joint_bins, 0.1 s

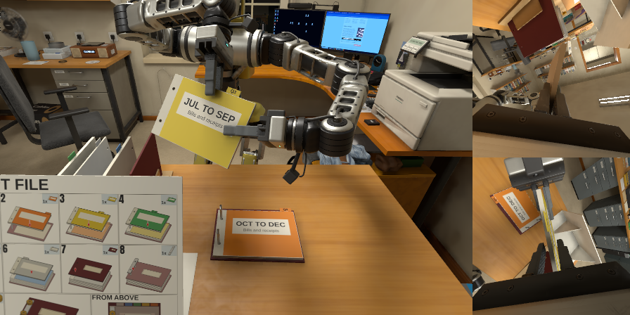R joints 109 -8 -82 75 -108 88 -7, 491 144 1141, 58 13 -80, 81 -5 58, 24. L joints 82 51 -87 61 -8 79 50, 540 202 1078, 1 -99 -10, 81 -5 58, 8. Torso joints 403. Base. Camera 995 362 1327, -80 -26 -55, -31 95 1

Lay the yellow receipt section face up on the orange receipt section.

133 129 132 131 132 133 130 55 128 128 128 128 128 128 128 1 128 128 128 128
